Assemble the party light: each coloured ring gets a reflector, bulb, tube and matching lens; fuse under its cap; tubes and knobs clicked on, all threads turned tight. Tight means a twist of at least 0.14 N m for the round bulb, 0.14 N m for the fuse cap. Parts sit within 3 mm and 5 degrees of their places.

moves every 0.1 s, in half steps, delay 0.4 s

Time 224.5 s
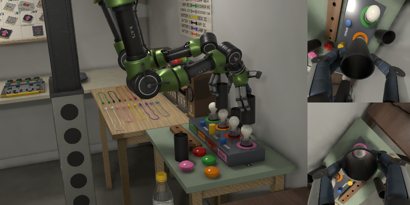C517 R587619611522597489455500411050t500467645i512534647m488534647e488578570 L571618664499600500585501553050t500533645i512466647m488467646e471575667

hold
hold
hold
hold
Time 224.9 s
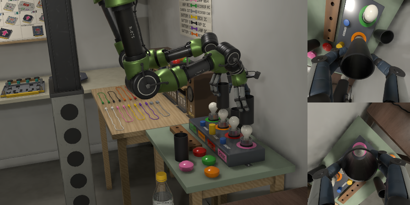C517 R586619612522597489455500411050t500467645i512534647m488534647e487579570 L572618664500600500585500553050t500533645i512466647m488467646e472575667

hold
R498510500 L498508500
R500524500498500502500t500524493i500479494m500478495 L500522500500500502500t500476493i500521495m500521495
R500542500t500525493i500478494 L500540500t500475493i500522495
R500554500 L500552500i500522494m500522494
R498562500 L498562500
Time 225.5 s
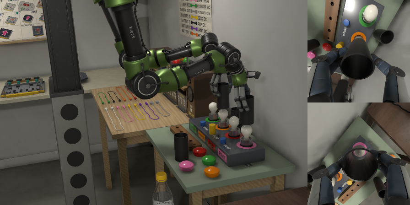C517 R586619612522597489455500411050t500467645i512534647m488534647e487579570 L572619664500600500585500553050t500533645i512466647m488467646e472575667

R496566500 L496566500
R496566500 L496566500
R496564500 L496564500
R498556500 L498556500
